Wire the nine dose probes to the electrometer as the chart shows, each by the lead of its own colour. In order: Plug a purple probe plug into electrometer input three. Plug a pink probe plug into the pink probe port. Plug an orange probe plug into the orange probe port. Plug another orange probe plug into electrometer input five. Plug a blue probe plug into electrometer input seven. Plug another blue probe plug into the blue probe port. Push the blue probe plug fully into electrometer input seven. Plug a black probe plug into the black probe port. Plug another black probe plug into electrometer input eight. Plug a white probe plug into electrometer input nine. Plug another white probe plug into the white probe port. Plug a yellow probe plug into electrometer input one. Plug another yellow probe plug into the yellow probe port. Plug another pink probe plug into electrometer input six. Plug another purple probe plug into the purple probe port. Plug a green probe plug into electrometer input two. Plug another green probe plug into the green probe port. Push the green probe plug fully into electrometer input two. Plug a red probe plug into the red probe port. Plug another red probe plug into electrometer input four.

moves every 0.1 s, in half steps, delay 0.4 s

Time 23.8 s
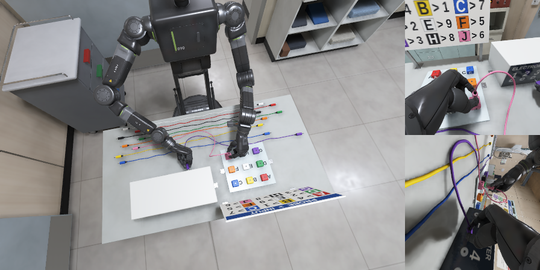C569 R469738300517554418598500520003t515534624i516559626m507545563r490543556l478541551e378678372 L525731314449584480464500593003t515465624i516441625m507455563r490457556l478458551e551715421

hold
L502498502
hold
hold
R502498500t501510497i501491497 L500502502t501490497i501509497
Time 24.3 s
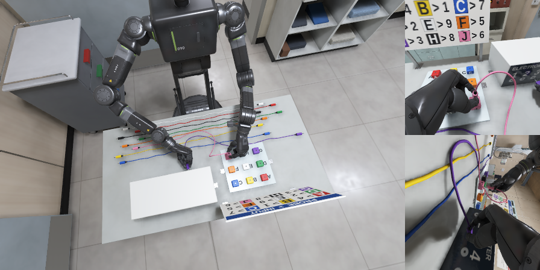C569 R469738300517554418598500520003t515534624i516559626m507545563r490543557l478541551e378678372 L525731314449584480464500593003t515465624i516440626m507455563r490458557l478459552e551715421

R504496499i501490497r500500499 L500506502r500499499
R503496495 L499508504i501510497l500499499
R502498492m500500499 L502508502m500500499
R502498490 L502508502
R504496493 L500508502
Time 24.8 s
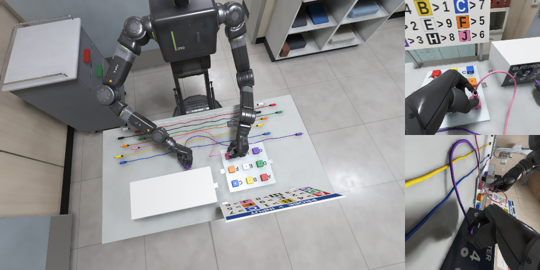C569 R469738300517554418598500520003t515534624i516559626m507545563r490543557l478541551e378678372 L525731314449584480464500593003t515465624i516441625m507455563r490458557l478459552e551715421

R503496496
Lt501488497i502510497
Rt500513496i502488496 Lt500486496i502512496
Rt500515495i502486495 Lt501484495i503515495
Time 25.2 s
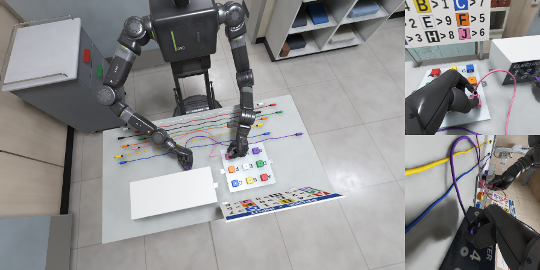C569 R469738298517554418598500520003t515534624i516559626m507545563r490543556l478541551e379677371 L525733314449584480464500593003t515465624i516441625m507455563r490457556l478458551e551716422

Rt501517494i503484494 Lt501483494i503517494
R501496494t501520493i503481492 L502506502t501480492i503520492
R503496484t501521492i504479491 L501514504t501479491i502521491
R502496482 L501518504t501479492
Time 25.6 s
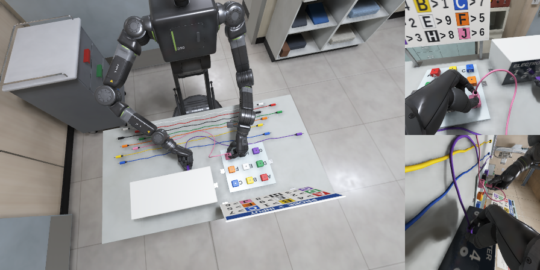C569 R469738298517554418598500520002t516535624i516558626m507545562r490543556l478541551e380677371 L525734314449584480464500593002t515465624i516441626m507455563r490457556l478458551e550716422

R501496486
hold
R502498492
L500510502
